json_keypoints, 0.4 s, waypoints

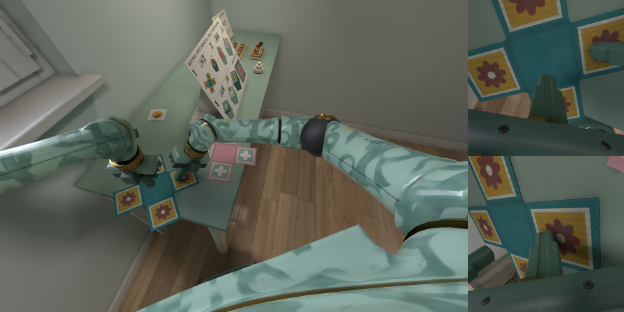R 477 63 815, -7 58 -81, 11 -80 -59, 0. L 455 142 858, 0 -1 -100, -34 -94 1, 0. Base. Head -18 54. Camera 144 -23 1340, 55 -18 -81, -31 -95 0
{"right": {"points": [484.6, -6.7, 912.5, 475.4, 71.2, 821.1, 477.7, 55.2, 809.4]}, "left": {"points": [455.1, 142.8, 978.2, 452.0, 132.6, 858.2, 458.8, 151.4, 858.1]}, "base": [0.0, 0.0, 0.000], "head": [-0.319, 0.950]}

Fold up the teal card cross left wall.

{"right": {"points": [484.0, -6.2, 906.8, 474.6, 70.9, 814.8, 476.8, 54.7, 803.2]}, "left": {"points": [403.1, 122.6, 1027.7, 399.5, 112.6, 907.8, 406.4, 131.4, 907.7]}, "base": [-0.1, 0.1, 0.000]}
